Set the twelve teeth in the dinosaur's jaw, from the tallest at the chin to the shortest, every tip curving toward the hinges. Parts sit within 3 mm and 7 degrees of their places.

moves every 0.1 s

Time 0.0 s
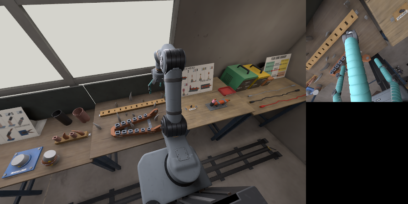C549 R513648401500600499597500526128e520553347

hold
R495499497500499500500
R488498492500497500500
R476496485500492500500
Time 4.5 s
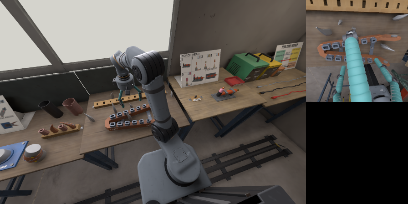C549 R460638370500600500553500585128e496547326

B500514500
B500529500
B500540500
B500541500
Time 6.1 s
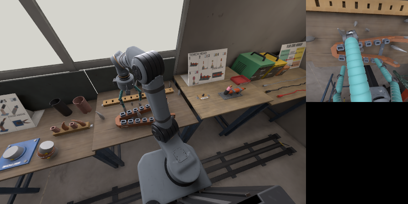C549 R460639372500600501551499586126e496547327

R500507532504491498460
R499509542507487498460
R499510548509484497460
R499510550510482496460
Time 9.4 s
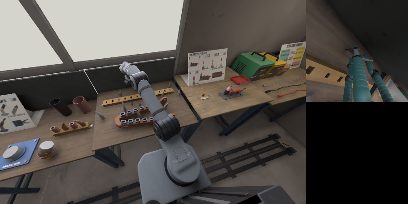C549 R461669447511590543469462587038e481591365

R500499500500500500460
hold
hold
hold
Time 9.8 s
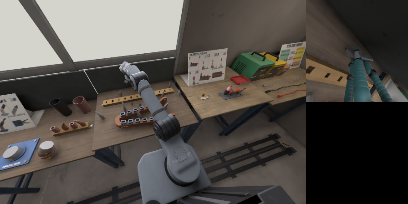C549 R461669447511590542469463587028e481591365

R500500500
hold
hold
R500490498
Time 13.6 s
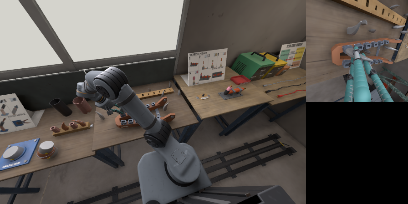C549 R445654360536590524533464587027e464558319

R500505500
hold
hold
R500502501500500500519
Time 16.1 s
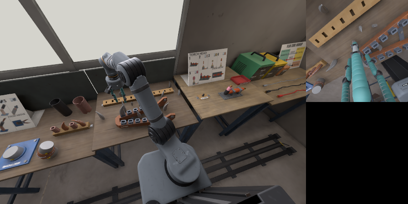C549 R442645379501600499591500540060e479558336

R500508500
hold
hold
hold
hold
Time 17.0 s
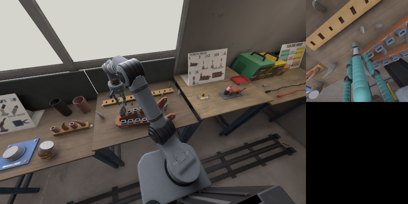C549 R442656379500600500591500541044e478560338

R500538500
R500535501
R500530500
R500523500
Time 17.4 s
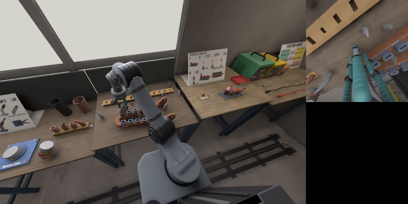C549 R442671379501600499591500541044e474565342

R500515500
R500509500
R500504500
hold
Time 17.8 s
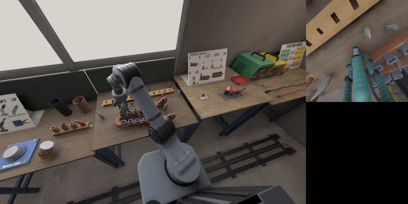C549 R442674379500600500591500541044e473567343

hold
R500500500500500500460
R500500500500500500460
R500500500500500500460
R500500500500500500460
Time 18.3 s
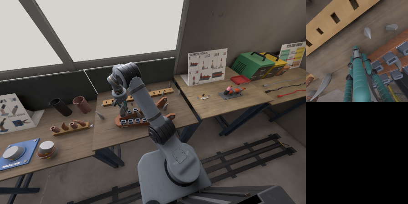C549 R442674379500600500591500541029e473567343

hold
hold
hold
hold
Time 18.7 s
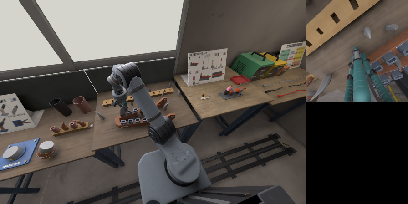C549 R442674379500600500591500541027e473567343

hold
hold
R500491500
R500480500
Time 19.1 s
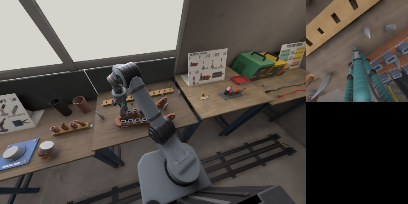C549 R442673379500600500591500541026e474566342

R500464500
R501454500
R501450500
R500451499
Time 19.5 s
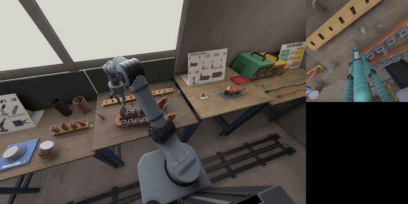C549 R442652379500600500591500541023e478559338

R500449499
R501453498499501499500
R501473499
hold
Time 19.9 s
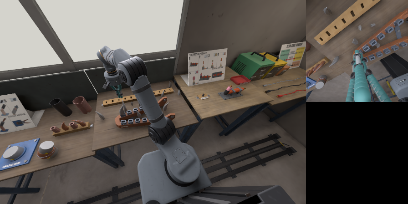C549 R442636379500600500592500540002e481556335

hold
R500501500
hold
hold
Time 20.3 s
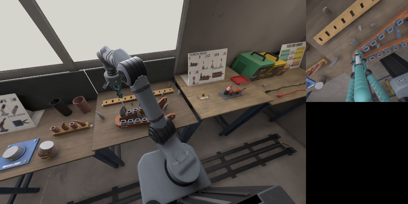C549 R442637379500600499591500540002e480557335

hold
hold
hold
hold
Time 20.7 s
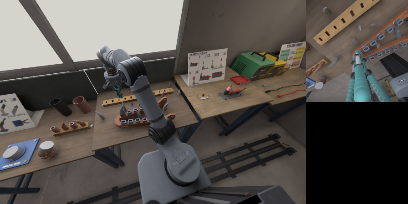C549 R442637379500600499591500540002e480557335

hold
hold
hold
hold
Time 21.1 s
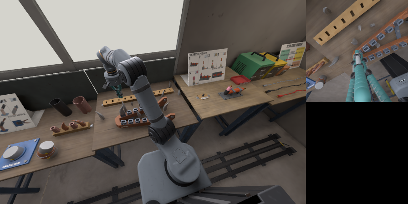C549 R442637379500600499591500540002e480557335

hold
hold
hold
R500506500500499500540
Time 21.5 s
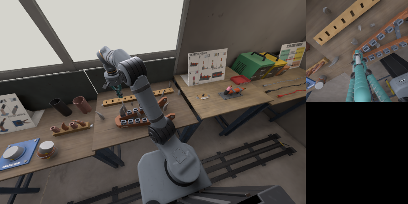C549 R442637379500600499591500541002e480557335

R500513500500499500540
R501519500500498500540
R501522501500497500540
R501519501500498500540
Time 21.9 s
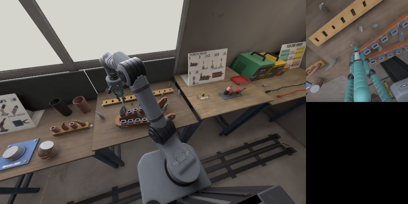C549 R442645379501600499590500544026e480558336

R501512501500499501538
hold
R501500500
hold
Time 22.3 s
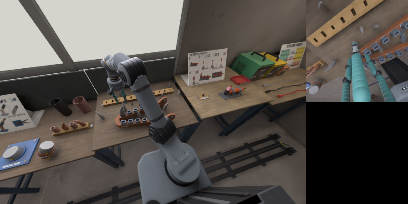C549 R442647379500600499590501544060e480558337

hold
hold
R500507500500500500484
R500515499
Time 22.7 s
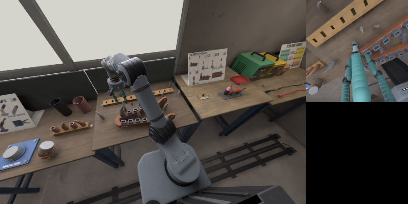C549 R442649379500600499590501544058e480558337

R500527499500501500500
R500535500
R499537500
R500535500
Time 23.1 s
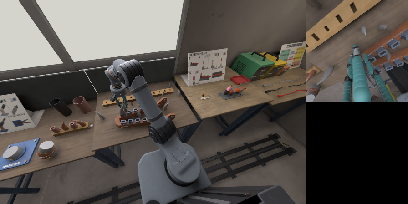C549 R442664379500600499590500543044e477562340

R500529500
R500522500
R500515500
R500509500
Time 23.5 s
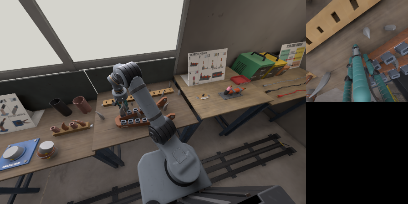C549 R442673378500600499590500543044e474566343

R500504500
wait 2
R500500500500500500460
R500500500500500500460
R500500500500500500460
hold
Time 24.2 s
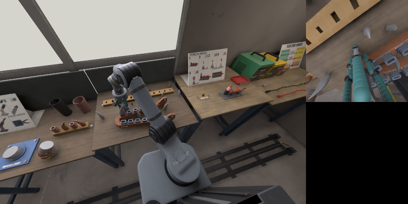C549 R442674379500600499590501543044e474566343

hold
R500500500500500500460
hold
R500500500
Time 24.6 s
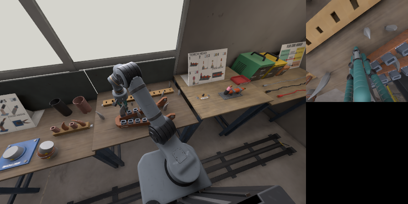C549 R442674379500600499590501543027e474566343

hold
hold
hold
hold
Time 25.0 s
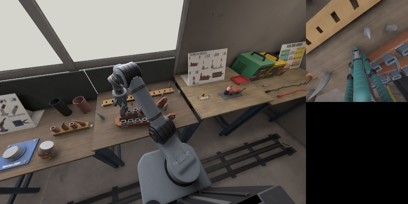C549 R442674379500600499590501543026e474566343

R500490500
R500479500
R500464500
R500453500
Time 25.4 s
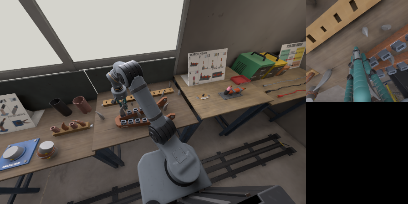C549 R442666378500600499590501543026e477562340

R500448500
R500447500
R501449499
R501449497500502500500
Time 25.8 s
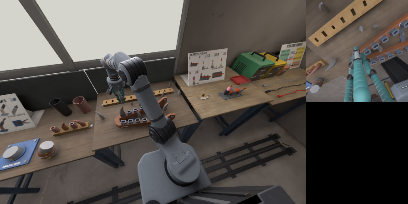C549 R442643378499600499590501543026e481557335

R501457490500514499500
R502467483500526499500
R502480476500533499500
R503492473500534499500
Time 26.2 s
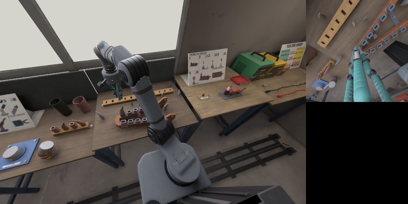C549 R443628372500600500599500511026e483552328

R503499473500534499500
R503503474500534500500
R503506476500534500500
R503507476499534500500
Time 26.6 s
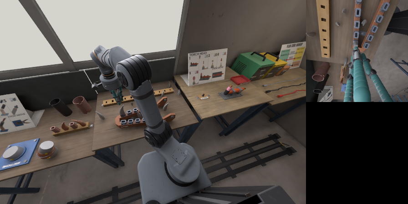C549 R444630360500600500592500460026e485547319

R503508477500535499500
R503510477500535499500
R503513478500534500500
R503516479500534500500
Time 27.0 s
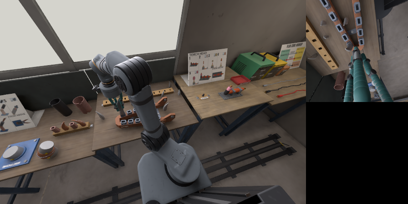C549 R446635351501600500559499419026e486545311

R502520480500535499500
R501524482501533499500
R502530486501524499500
R502532492500514500500
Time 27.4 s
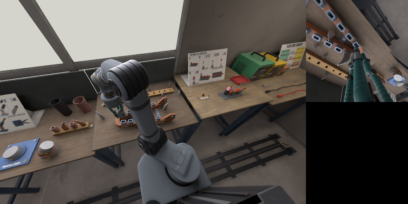C549 R446646343502600500517500401026e483545306

R501526497500507500500
R500516499
R500507499
hold
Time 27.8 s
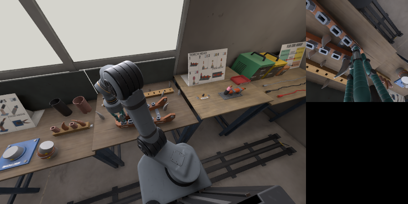C549 R447655342502600500511500401026e479547308

hold
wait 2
R500500500
R500502501
R501504500
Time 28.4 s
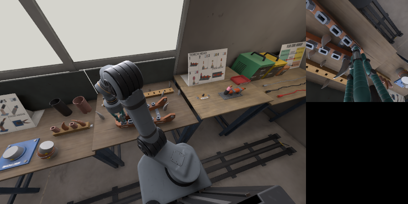C549 R446656342502600500511500401026e479547309

R501505500
R500505500501500501500
R500504500
R500504500
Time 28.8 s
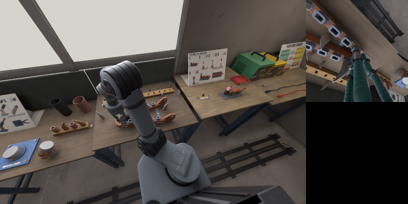C549 R447658342501600501511501401026e478547309

R500505500
R500505500
R500504500
R500504500
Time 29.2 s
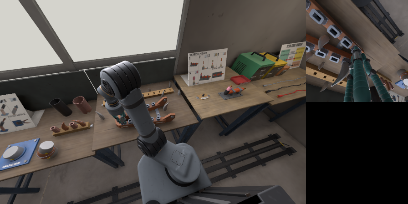C549 R447661342502600501511501401026e477548310

R500503500
hold
hold
R500501500500500500515
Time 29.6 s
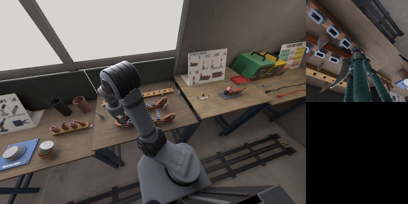C549 R446661342501600501511501401027e477548310

hold
hold
hold
hold
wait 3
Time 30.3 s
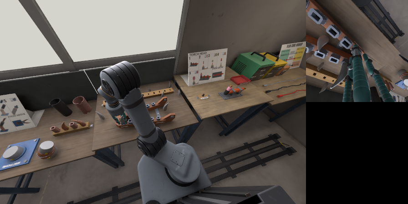C549 R447662342501600501511501401042e477548311

R500491500
R500480500
R500467500
R500457500
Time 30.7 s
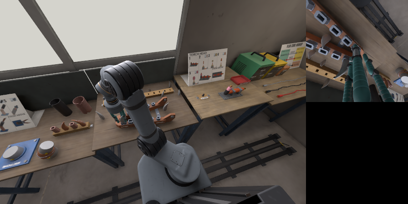C549 R446653342501600501511501401042e481546307

R502453501
R508456504499498499518
R523472512499493499500
R538489519499489499500
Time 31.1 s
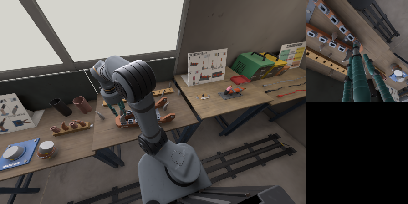C549 R451635344501600501516501401048e489543303

R545500522499485500500
R546505523499483500500
R545507522500482499500
R545508522500480499500
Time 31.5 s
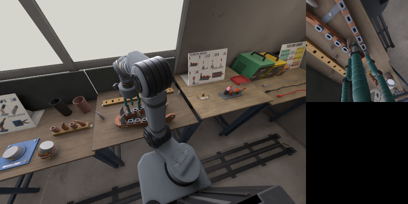C549 R471637354500600500540500408060e500542307

R545508522500479499500
R546509522500479499500
R545508522500479499500
R545508522500479499500
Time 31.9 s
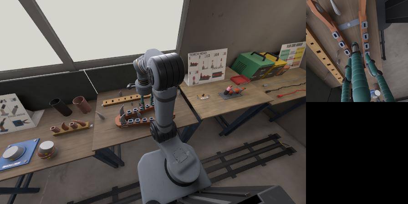C549 R491641363500600500567500426060e509542313

R545508522500479500500
R545509522500480500500
R545509522500481500500
R544510521500483499500
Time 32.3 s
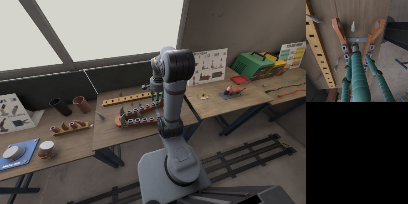C549 R508644372500600499584500446060e519543322

R540511519500486499500
R533512516500489500500
R522511511501494500500
R512509506501497499500
